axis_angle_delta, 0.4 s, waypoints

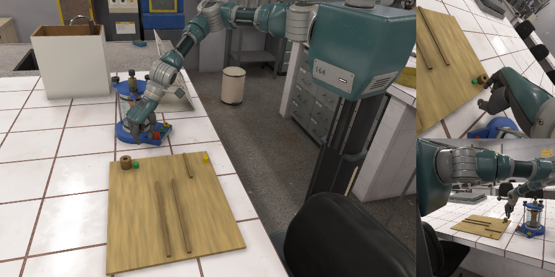R 546 -301 92, -1 -1 -100, 96 29 -1, 17, tips 15 24 124, 15 69 125, 7 44 74, -10 40 66, -22 39 59. Base. Camera 785 511 644, -43 -72 -55, -87 49 4

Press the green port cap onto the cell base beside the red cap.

position: 4.1 2.9 -1.6; rotation: 0.01 0.01 1.00 28.7; gripper: 1.7; thumb: 0.0 0.0 0.0; index: 0.0 0.0 0.0; middle: 0.0 0.0 0.0; ring: 0.0 0.0 0.0; little: 0.0 0.0 0.0
base: 0.0 0.0 0.0
